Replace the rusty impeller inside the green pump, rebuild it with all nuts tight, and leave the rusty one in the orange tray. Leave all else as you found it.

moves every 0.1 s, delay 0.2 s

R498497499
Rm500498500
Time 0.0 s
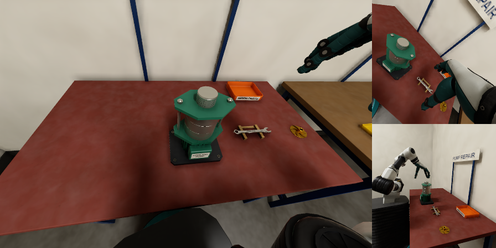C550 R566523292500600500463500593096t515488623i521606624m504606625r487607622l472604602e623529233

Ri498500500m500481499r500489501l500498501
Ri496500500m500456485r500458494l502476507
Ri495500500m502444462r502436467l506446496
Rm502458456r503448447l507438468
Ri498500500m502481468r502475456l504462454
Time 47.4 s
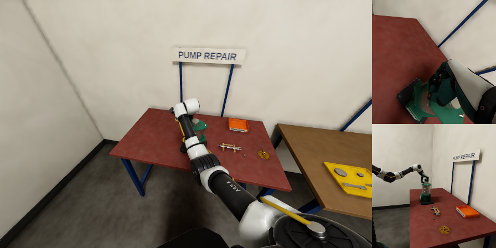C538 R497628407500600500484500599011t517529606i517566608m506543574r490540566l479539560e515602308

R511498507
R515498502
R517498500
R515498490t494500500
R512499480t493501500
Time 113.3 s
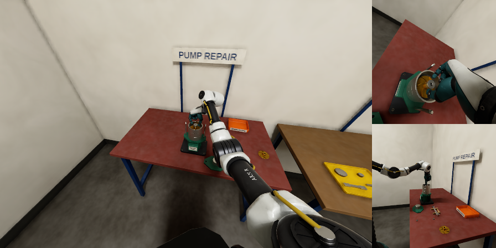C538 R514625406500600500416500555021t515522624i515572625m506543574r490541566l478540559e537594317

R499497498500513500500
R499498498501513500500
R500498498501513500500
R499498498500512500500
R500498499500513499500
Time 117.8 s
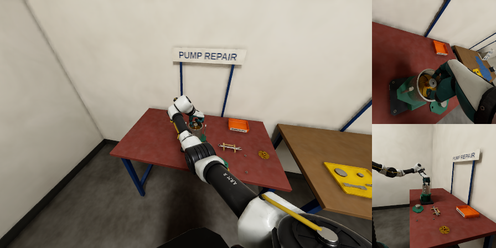C538 R514627406500600500582500557021t515522624i515572625m506543574r490540566l479539560e511591313

hold
R500498498
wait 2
Rt500510500i500490500
Rt500504500i500496500
hold
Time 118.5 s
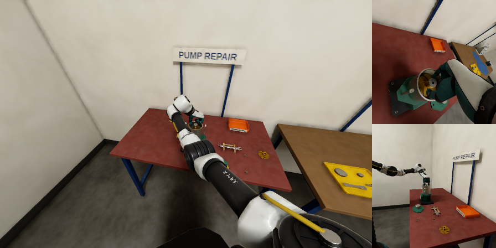C538 R514628406500600500584500554019t515523624i515570625m506543574r490540566l479539560e510590314

Rt500503500i500501500
Rt500503500
hold
Ri500497499
Rt500507498i501490498m500500498r500500498l500501498
Rt500508498i501489498m500500497r500500497l500500497
R500498499t500506498i500493498m500500497
Rt500506498i500493498m500500497r500500497l501500497
R500498498t501507498i501493498m500500497r500500497
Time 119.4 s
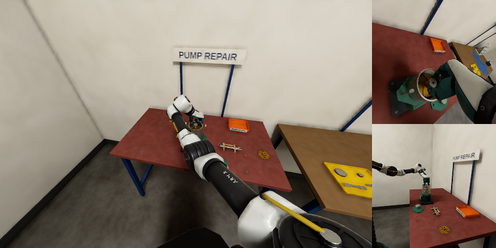C538 R514628406500600500584500554011t515530624i516567625m506543572r490540564l479539557e510590314

Rm500500497l501501498
Ri501492498m500500497r500500497l500500498
Rt500508498m500500497l500500498
Rt500509498m500500497r500501497l500500498
Ri501491498m500500497l500501498
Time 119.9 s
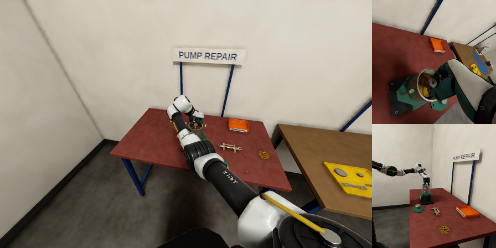C538 R515628406500600500584500554011t516529624i515567625m506544567r490540560l479540554e511590314

hold
Rt500510498m500501498r499501499
Ri501490498r499501499l500501499
Rm500501499
Ri502489497r500501499l500501499
Rt501511497
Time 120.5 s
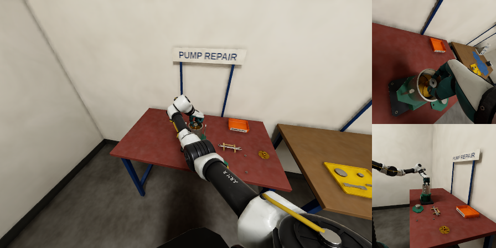C538 R515628406500600500584500554011t515530624i515566625m506545563r490542556l478542551e511590314

Rr500502499
R500498497i501489497
R500498497500498500500t500512496
R500498498500488500500
R500498498500476500500t500513496i502487496
R500498498500468500500t500515496i502485496
R501498498500466500500t500515495
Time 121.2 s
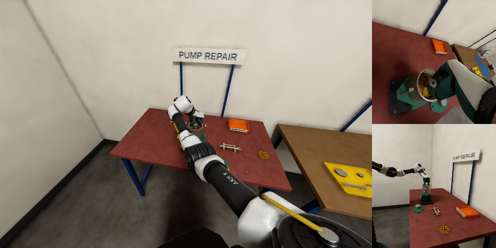C538 R515628406500600500576500565011t516530624i515566625m506545563r490543556l478542551e513595311

R500498498500466500500
R500498498501467500500i503485495
R500497498501471500500
R500497499500476500500
R500496499500479500500
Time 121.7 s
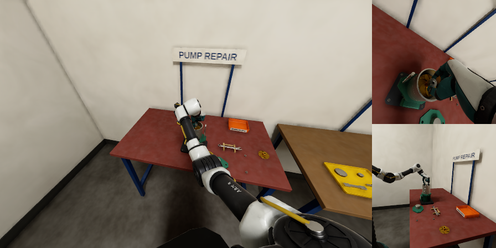C538 R515628406500600500531500595010t516530624i516566625m506545563r490543556l478542551e520606307

R500496499500479500500
R500496499500479500500
R500495499500481500500
R500494499500487501500
R499493499
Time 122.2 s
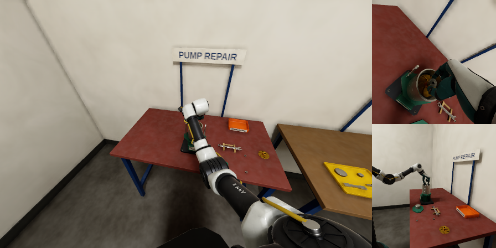C538 R515627406501600500496500600010t515530624i516566625m506545563r490543556l478542551e526607307

R499491499
R499491498t500513497i501488497
Rt501510498i501490498
hold
R500498499t501511497i501489497
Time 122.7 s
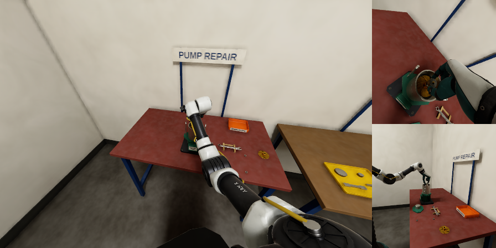C538 R514624406500600500491500600011t515530624i516566625m506545563r490543556l478542551e527606308

Rt501513496i501487496
Rt501515495i501485495
Rt501516495i502485495
R500496498
R502486499
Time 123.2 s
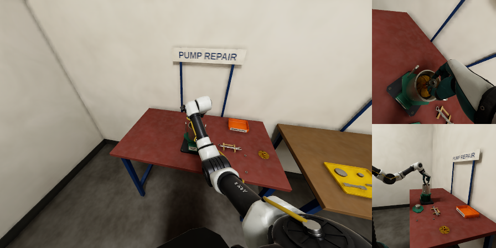C538 R515624406500600500491500600010t515530624i515566625m506545563r490543556l478542551e527606308

R508476501
R524475505
R540484508
R551497508
R552510505
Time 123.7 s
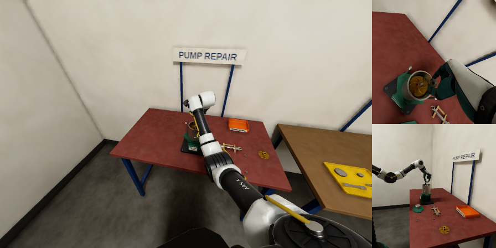C538 R523617408500600500491500600010t515530624i515566625m506545563r490543556l478542551e533602312

R542528497
R530541491
R518550485
R513552483
R510553482
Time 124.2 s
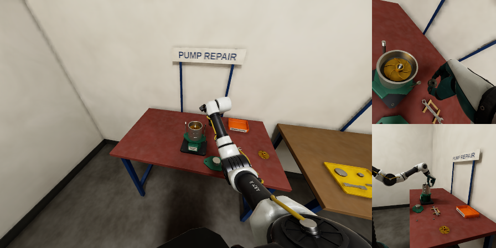C538 R541632407500600500491500600010t515530624i515566625m506545563r490543556l478542551e547608307

R510554482
R510554483
R509552483
R508548485
R506544486
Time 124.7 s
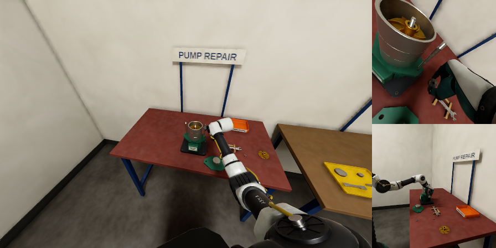C538 R546658399500600500491500600010t515530624i515566625m506545563r490543556l478542551e553618295

R504536491
R502529494
R501521497
R500514498
R499506499
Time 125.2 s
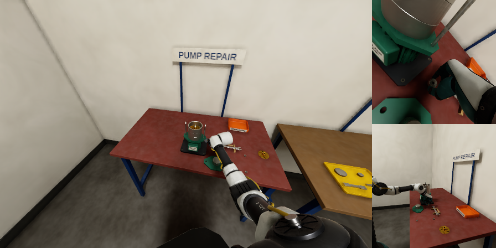C538 R549677395500600500492500600010t515530624i515566625m506545563r490543556l478542551e553622291

hold
hold
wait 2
Rt501512496i502489497
Rt501504499i501496499
Rt500499500i500501500
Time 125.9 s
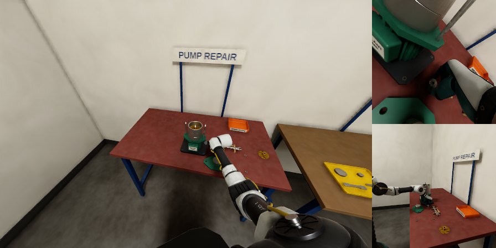C538 R548679396500600500492500600010t515530624i515566625m506545563r490543556l478542551e552622292

Rt500497500i500503500
Rt500496500i500503500
hold
Rt500496500m500499503r500499502l500499501
Rm500500506r500496504l501497503
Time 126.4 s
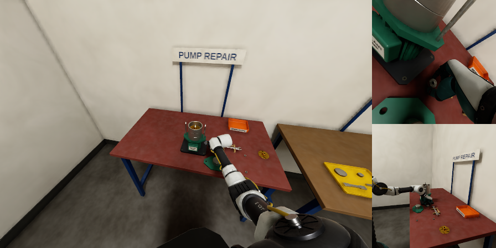C538 R548679396500600500492500600016t515526624i515570625m506545563r490543556l478542551e552622292

R500497499t500497500i500501500m500500506r500499505l501498505
R500493499m500500506r500499503
R500489499m500499505r500501505l500500502
R499486498l500500503
R499486498m500500502
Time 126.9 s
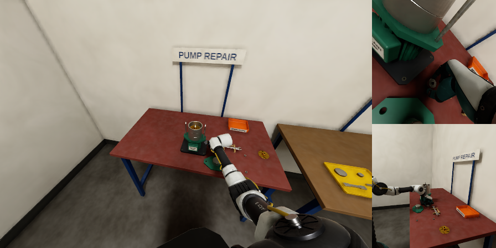C538 R549677396500600500492500600020t515523624i515571625m506544571r490541561l479539556e553622291

R499489499m500500502r500500502l500500503
hold
Rr500499501
Rr500499501
hold
hold
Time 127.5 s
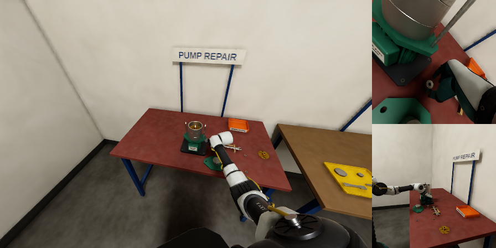C538 R548674396500600500492500600020t515522624i515571625m506543574r490540566l478539559e553621291

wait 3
Rt500499501i500502501m500500501
Rt500492502i501510502m499501512
Rt500480502i502521502m498511532
Rt500471499i505526499m498539546
Rt500473497i506522497m499559537
Ri506514497m502547518
Rm502527502
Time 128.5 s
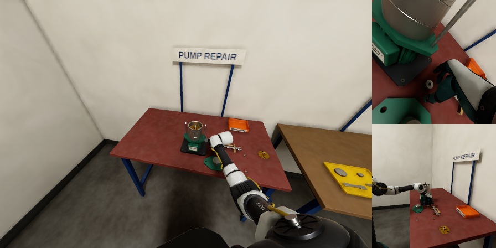C538 R548674396500600500491500600078t515495625i520599626m504577622r490540566l478539559e553621291

Rm502511500
hold
R499490500
R497477500
R495461501500499500500
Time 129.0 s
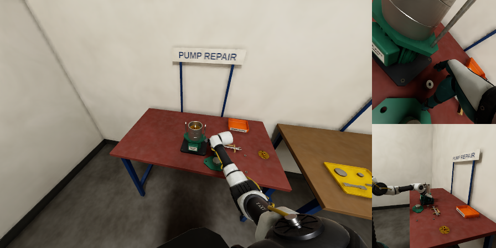C538 R548673396500600500491500600096t515488623i523606624m507606625r490540566l478539559e553621291

R493450500500498500500
R493442501
R493440501500498500500
R493440501500498500500
R493440501500497500500
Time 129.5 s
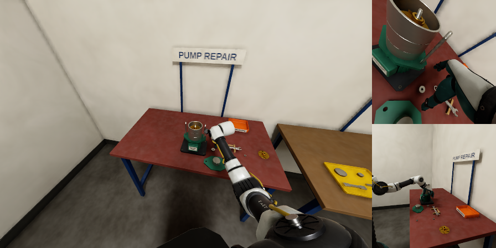C538 R546650397500600500489500599096t515488623i523606624m507606625r490540566l478539559e556619294

R491441502
R486442503500498500500
R477448505499498500500
R465457508499497500500
R456472511
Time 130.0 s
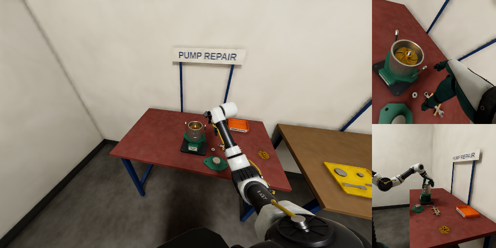C538 R540623398500600500486500599096t515488623i523606624m507606625r490540566l478539559e552611303

R453487512500498500500
R456496511
R463500510
R471501507501499499500
R479501505
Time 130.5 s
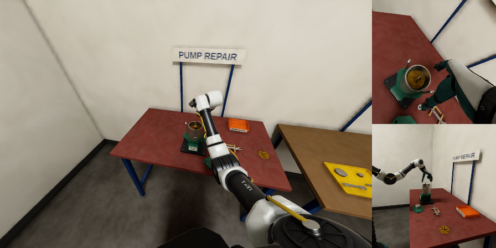C538 R520617404500600499483501599096t515488623i523606624m507606625r490540566l478539559e533604310

R486499502
hold
hold
hold
R500511499
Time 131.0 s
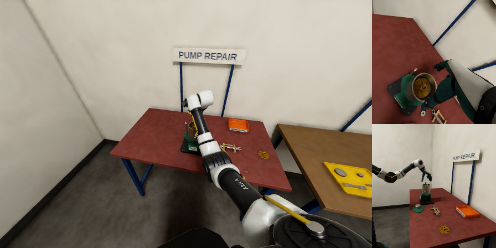C538 R514617406501600500482500598096t515488623i523606624m507606625r490540566l478539559e528603311

R500523499
R499530498
R499525498
R499519498
R500512498
R499505499
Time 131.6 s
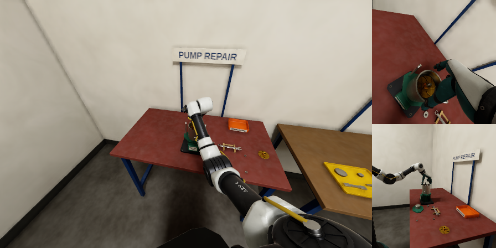C538 R514629406501600500482500598096t515488623i523606624m507606625r490540566l478539559e528607307

hold
R499498499
hold
Rt501501500
Rt500505502i500491501m500495500
Rt500508502
Rt500506502m500495500
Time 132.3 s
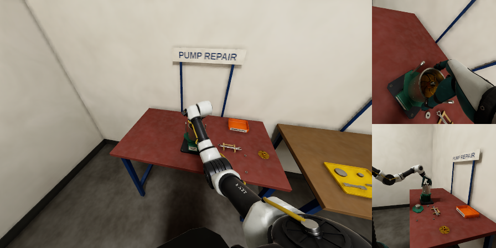C538 R514631406500600500482500598096t515488623i523605624m507606625r490540566l478539559e529608307

Rt500503501i501500500m500495500
Rm500495500
Rm500495500
Rt500512503i499493501
Rt501532504i499484502m500487500r500500497l501500498
Rt502551501i498475501m499478499
